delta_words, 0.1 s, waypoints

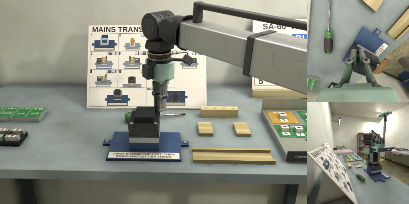R 12 401 863, 0 100 0, 51 0 -86, 8. Base. Camera 505, -1 41 91, 100 2 0

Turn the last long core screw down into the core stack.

R right 1 near 5 cw 27 close 8 B500500500
